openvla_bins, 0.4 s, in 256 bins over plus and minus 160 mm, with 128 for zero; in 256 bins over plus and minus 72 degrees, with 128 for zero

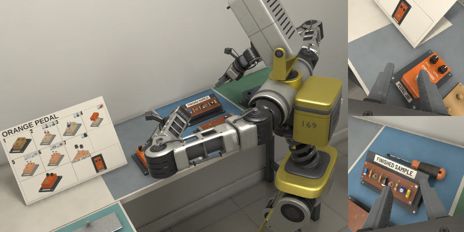R 212 -156 1740, -57 48 66, 41 -53 74, 40. L -100 110 1435, -59 52 62, 34 -55 77, 36. Base. Camera 982, -14 -84 -53

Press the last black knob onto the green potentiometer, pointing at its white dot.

128 128 128 128 128 128 92 136 137 88 133 150 144 92 128 128 128
